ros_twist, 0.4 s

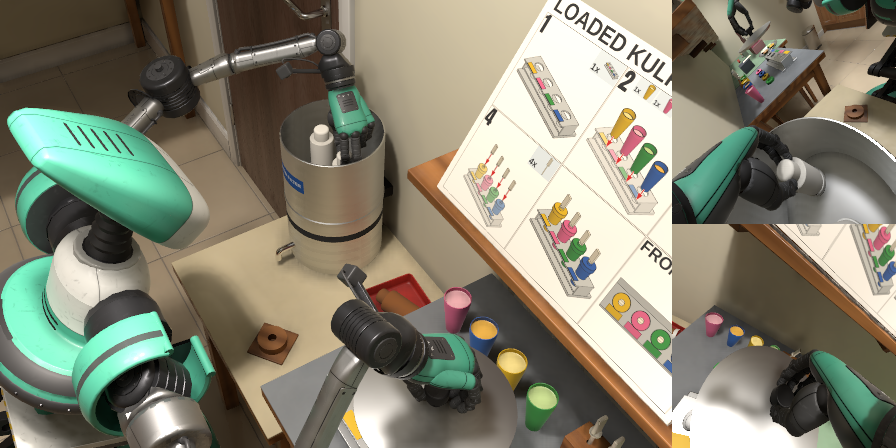R 456 -461 1024, 1 0 -100, 99 -16 0, 25, tips 15 26 124, 21 66 125, 4 66 125, -12 61 122, -28 63 109. L 636 131 895, 0 0 -100, 13 99 0, 23, tips 16 -28 124, 24 -66 125, 6 -66 125, -10 -43 56, -22 -42 51. Base. Camera 113 -866 1887, 31 61 -73, 88 -47 -2

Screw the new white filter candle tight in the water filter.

right_twist: {linear: {x: 0.000, y: 0.000, z: 0.000}, angular: {x: 0.00, y: 0.00, z: 0.00}}
right_gripper: {position: 0.010}
right_thumb: {thumb_x: 0.000, thumb_y: 0.000, thumb_z: 0.000}
right_index: {index_x: 0.000, index_y: 0.000, index_z: 0.000}
right_middle: {middle_x: 0.000, middle_y: 0.000, middle_z: 0.000}
right_ring: {ring_x: 0.000, ring_y: 0.000, ring_z: 0.000}
right_little: {little_x: 0.000, little_y: 0.000, little_z: 0.000}
left_twist: {linear: {x: 0.000, y: 0.002, z: -0.001}, angular: {x: -0.01, y: 0.00, z: -0.03}}
left_gripper: {position: 0.008}
left_thumb: {thumb_x: 0.000, thumb_y: 0.004, thumb_z: 0.001}
left_index: {index_x: 0.000, index_y: 0.000, index_z: 0.000}
left_middle: {middle_x: 0.000, middle_y: 0.000, middle_z: 0.000}
left_ring: {ring_x: 0.000, ring_y: 0.000, ring_z: 0.000}
left_little: {little_x: 0.000, little_y: 0.000, little_z: 0.000}
cmd_vel: {linear: {x: 0.000, y: 0.000}, angular: {z: 0.000}}
